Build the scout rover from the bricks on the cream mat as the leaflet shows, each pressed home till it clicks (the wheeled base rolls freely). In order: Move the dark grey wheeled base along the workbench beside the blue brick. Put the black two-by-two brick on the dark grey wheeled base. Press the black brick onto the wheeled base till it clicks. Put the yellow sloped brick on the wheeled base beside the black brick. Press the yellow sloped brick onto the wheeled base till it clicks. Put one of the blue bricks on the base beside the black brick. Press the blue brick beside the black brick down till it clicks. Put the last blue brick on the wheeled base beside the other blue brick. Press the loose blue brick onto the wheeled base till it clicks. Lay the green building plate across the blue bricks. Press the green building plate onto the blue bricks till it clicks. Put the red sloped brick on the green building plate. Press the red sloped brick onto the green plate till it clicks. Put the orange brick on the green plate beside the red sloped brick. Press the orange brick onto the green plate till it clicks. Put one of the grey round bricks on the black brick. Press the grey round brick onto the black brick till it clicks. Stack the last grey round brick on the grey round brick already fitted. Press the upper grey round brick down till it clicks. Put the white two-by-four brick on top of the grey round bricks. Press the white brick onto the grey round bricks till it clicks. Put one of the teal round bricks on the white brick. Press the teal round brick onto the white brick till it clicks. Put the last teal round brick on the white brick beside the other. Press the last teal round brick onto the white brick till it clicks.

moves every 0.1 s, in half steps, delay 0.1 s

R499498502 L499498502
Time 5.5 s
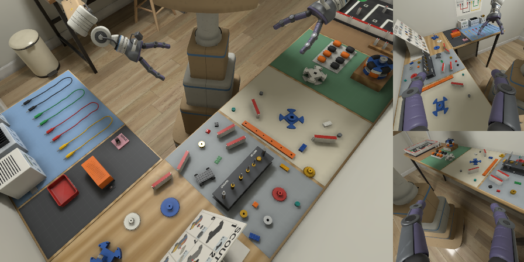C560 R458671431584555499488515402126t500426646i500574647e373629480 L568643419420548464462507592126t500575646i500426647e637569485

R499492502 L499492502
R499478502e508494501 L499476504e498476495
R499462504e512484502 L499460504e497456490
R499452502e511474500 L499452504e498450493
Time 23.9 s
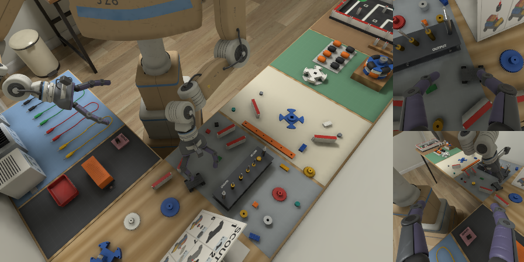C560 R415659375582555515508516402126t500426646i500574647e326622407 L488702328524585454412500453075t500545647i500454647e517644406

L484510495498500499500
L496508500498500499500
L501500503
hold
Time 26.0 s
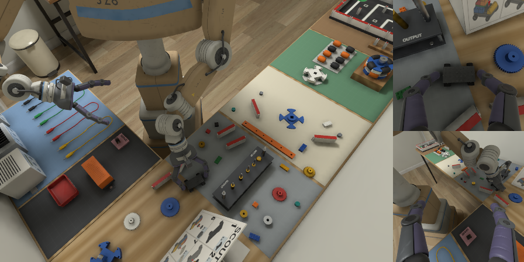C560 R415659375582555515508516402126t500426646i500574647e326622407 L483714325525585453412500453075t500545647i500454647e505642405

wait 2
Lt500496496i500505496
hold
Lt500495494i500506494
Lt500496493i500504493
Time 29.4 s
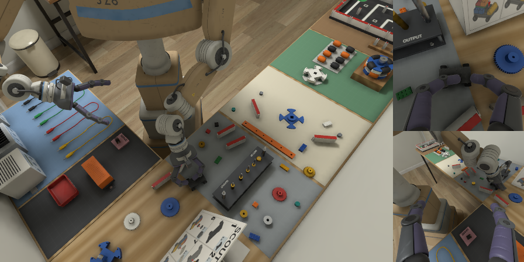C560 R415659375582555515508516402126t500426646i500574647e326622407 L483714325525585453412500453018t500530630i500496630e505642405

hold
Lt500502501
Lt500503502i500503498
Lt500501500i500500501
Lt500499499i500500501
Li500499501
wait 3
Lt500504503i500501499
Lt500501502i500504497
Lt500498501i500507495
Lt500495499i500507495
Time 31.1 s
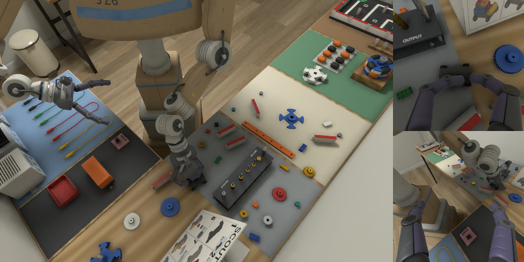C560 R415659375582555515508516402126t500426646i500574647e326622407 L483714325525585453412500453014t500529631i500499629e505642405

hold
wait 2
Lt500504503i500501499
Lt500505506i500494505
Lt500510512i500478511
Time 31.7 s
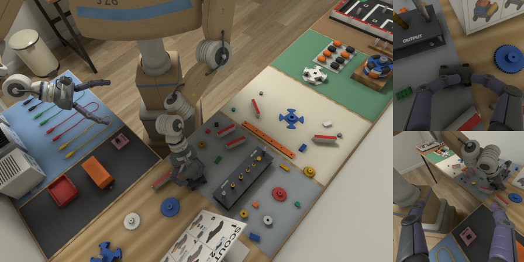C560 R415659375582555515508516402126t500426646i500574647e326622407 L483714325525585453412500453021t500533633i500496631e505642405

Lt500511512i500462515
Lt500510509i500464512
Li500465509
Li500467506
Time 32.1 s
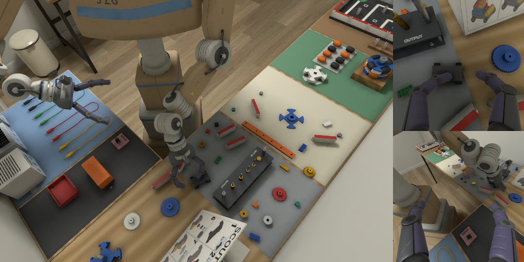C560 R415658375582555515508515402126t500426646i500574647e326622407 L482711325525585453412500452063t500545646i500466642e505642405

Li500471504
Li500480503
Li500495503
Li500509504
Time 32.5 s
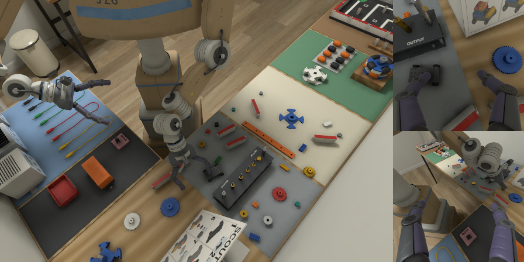C560 R415659375582555516508516402126t500426646i500574647e327622407 L483712325527585454412503452102t500546646i500427643e504641404

Li500518505
Li500525505
Li500529504
Li500531503
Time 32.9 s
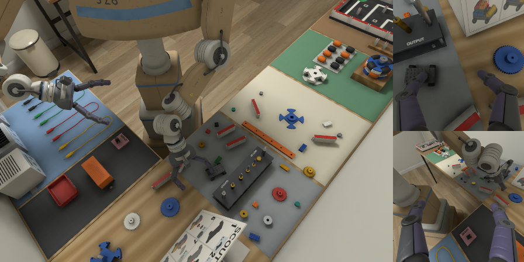C560 R415659375582555515508515402126t500426646i500574647e326622407 L483712325528585454412503453097t500546646i500433645e504641404

Li500531502
Li500527501
Li500520501
hold
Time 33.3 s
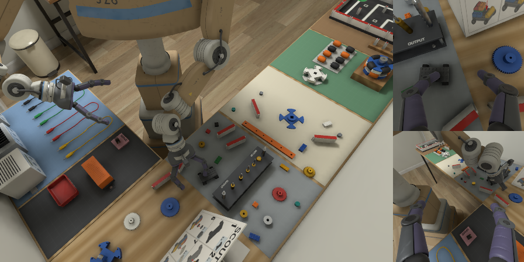C560 R415659375582555515508516402126t500426646i500574647e327622407 L482711325528585454412503452066t500546646i500463644e504641404

Li500502503
Li500495504
Li500489505
Li500484505
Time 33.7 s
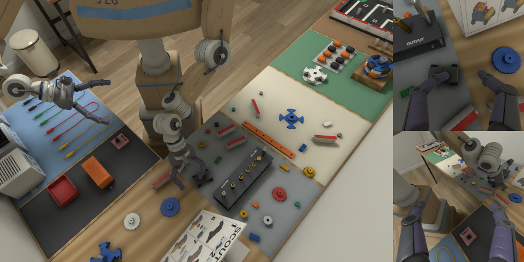C560 R415659375582555515508515402126t500426646i500574647e327622407 L482711325526585454412501452056t500546646i500474644e504641404

Li500481505
Li500480504
L508506503i500481504
L508492503i500485503
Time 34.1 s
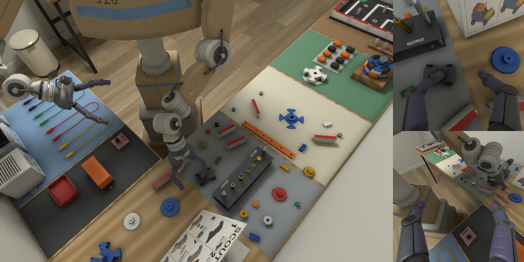C560 R415659375582555515508515402126t500426646i500574647e327622407 L482711325527585454412502452074t500546646i500456646e505641404

L506480502i500493501
L502470504i500501500
L500478507i500507498
L501490506i500508498
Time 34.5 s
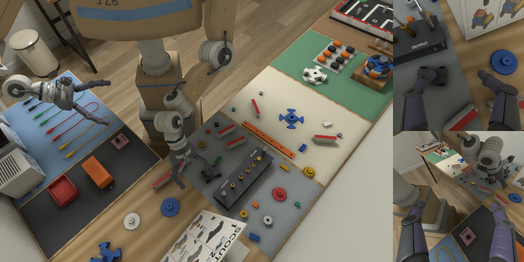C560 R415659375582555515508516402126t500426646i500574647e326622407 L483707325525585454412500453081t500546646i500449648e508643405

L502496501
hold
hold
hold
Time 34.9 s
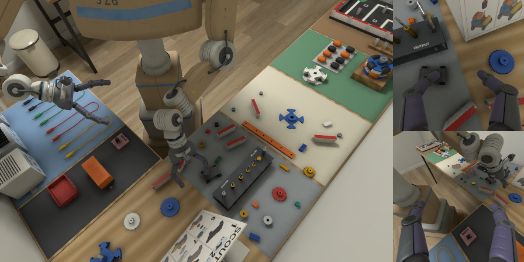C560 R415659375582555515508516402126t500426646i500574647e326622407 L483707325525585453412500453075t500546646i500454646e508642405

L503486502
L510474506
L528470515500502500500
L549474524500504500500
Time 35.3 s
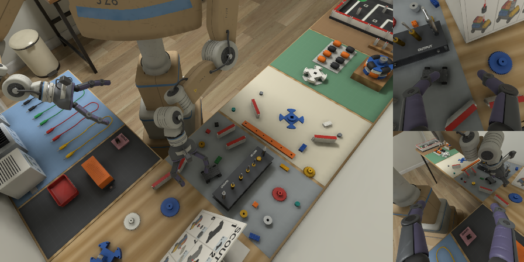C560 R415659375582555516508516402126t500426646i500574647e326622407 L487702327524585453411500454075t500546646i500454646e513643406

L562486530
L562498530500502500500
L544510523500502500500
L523514512500502500500
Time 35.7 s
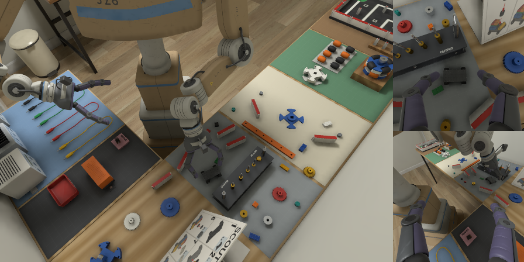C560 R415658375582555515508516402126t500426646i500574647e326622407 L497703332523585453410500455075t500546646i500454646e524647413

L510510506
hold
hold
hold
L501508503
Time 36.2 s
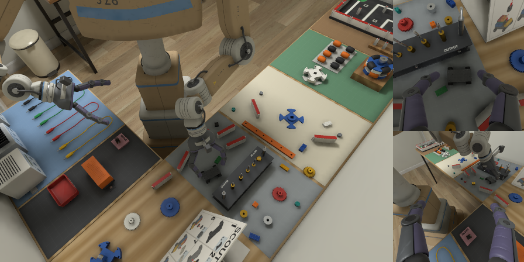C560 R415659375582555515508516402126t500426646i500574647e326622407 L498704333523585453410500456075t500546646i500454646e524647414

L501520503
L501530503
L501534503e487502499
L501530503e489500498
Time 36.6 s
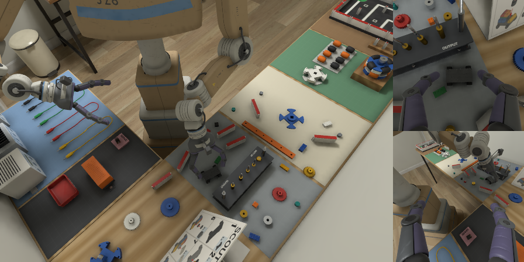C560 R415659375582555515508516402126t500426646i500574647e326622407 L498710333523585453410500456075t500546646i500454646e522648414

L501522503
L501512503
L501502503502500501500
hold
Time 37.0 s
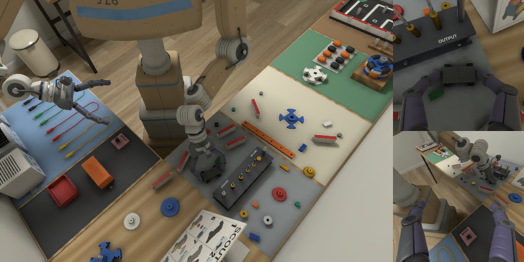C560 R415659375582555515508516402126t500426646i500574647e326622407 L498714333523585453410500456075t500546646i500454646e521648415

hold
Lt500499500i500505496
hold
Li500506493
Lt500497497i500505493
Lt500495495i500504494
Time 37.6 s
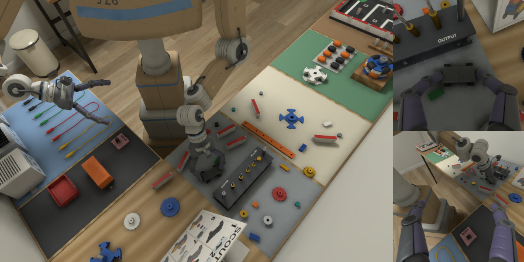C560 R415659375582555515508516402126t500426646i500574647e326622407 L498713333523585453410500456066t500544645i500462639e521648415

Lt500495493i500504493
Lt500495493i500504493
Lt500496494i500504495
Lt500497497i500501500
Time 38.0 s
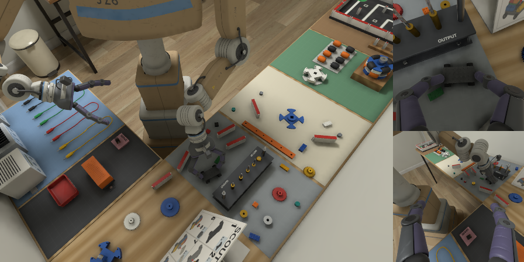C560 R415659375582555515508516402126t500426646i500574647e326622407 L498713333523585453410500456055t500538637i500467632e521648415

Lt500499503i500504501
Lt500497504i500507500
Lt500495503i500510498
L503500502t500493501
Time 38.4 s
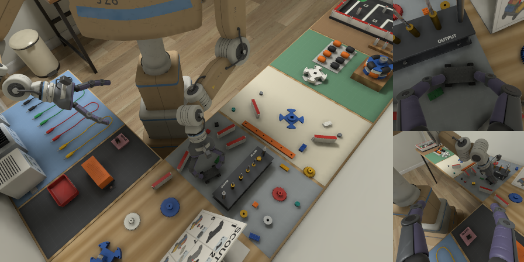C560 R415659375582555515508516402126t500426646i500574647e326622407 L497713333523585453410500456053t500538640i500468633e521648415

Lt500491496i500510495
hold
Li500510495
hold
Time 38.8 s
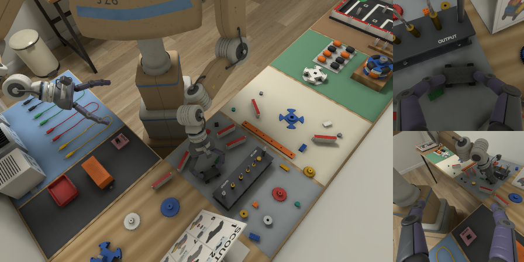C560 R415659375582555516508516402126t500426646i500574647e326622407 L498713333523585453410499456052t500537638i500468631e521648415

hold
Lt500496499i500506498
Lt500499500i500501500
Lt500502503i500498503
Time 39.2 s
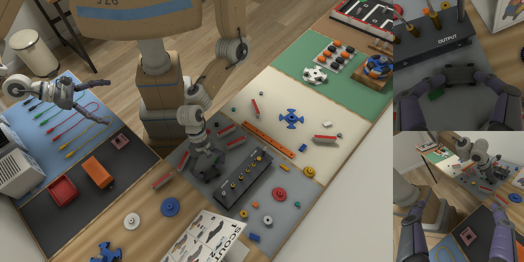C560 R415659375582555515508516402126t500426646i500574647e326622407 L498713333523585453410500455053t500538638i500469631e521648415

Lt500504506i500496506
Lt500508509i500489515
Lt500509507
Lt500504503i500492508
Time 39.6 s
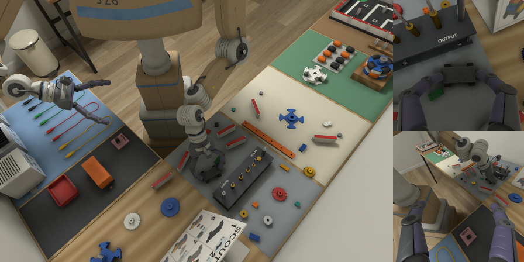C560 R415659375582555515508516402126t500426646i500574647e326622407 L498714333523585453410500456074t500547647i500457646e521648415

hold
Lt500499499
hold
hold
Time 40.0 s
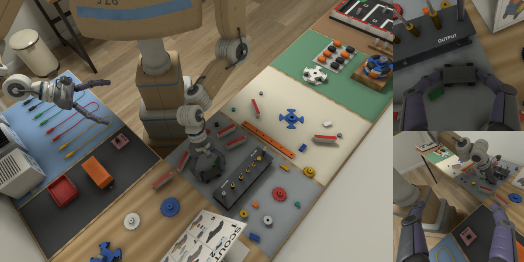C560 R415659375582555515508516402126t500426646i500574647e326622407 L498713333523585453410500456075t500546646i500455647e521648415

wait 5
L502492501
L502478501
L502468501
L502466504
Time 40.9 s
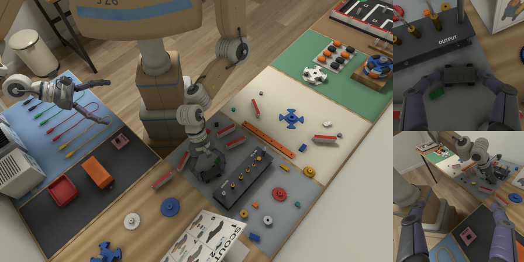C560 R415659375582555515508516402126t500426646i500574647e326622407 L498711333523585453410500456075t500546646i500455647e522648414

L502472504
L502484501
hold
hold
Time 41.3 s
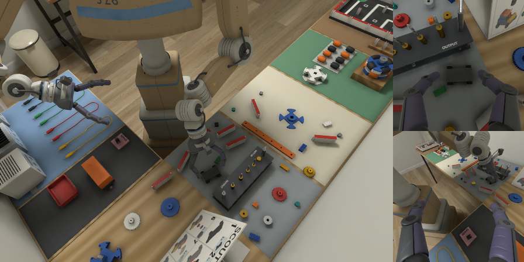C560 R415659375582555515508516402126t500426646i500574647e326622407 L498706333523585453410500456075t500546646i500455647e523647414

hold
L501488503498498499500
L499478502
L499482502
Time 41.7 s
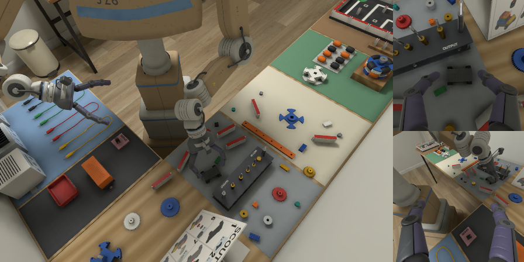C560 R415659375582555515508516402126t500426646i500574647e326622407 L497704333524585453411500455075t500546646i500455647e524647413

hold
hold
hold
L502508501
L502520504
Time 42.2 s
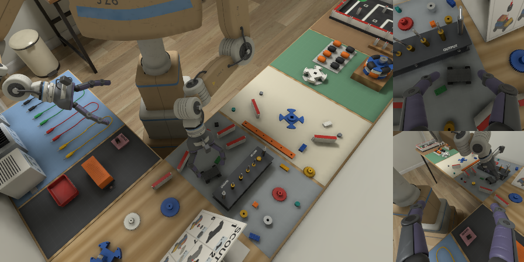C560 R415659375582555515508516402126t500426646i500574647e326622407 L497705332524585453411500455075t500546646i500455647e524647413

L502528504
L502534501
L501530503
L502524504
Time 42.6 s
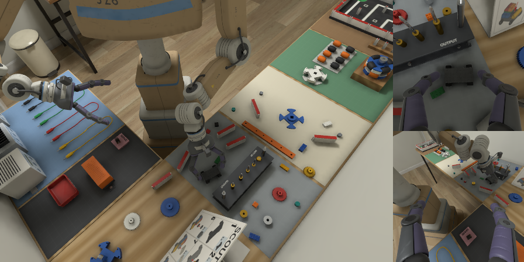C560 R415659375582555515508516402126t500426646i500574647e326622407 L498712333524585453411500455075t500546646i500455647e521648414

L501512503
hold
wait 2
Lt500496497i500505495
hold
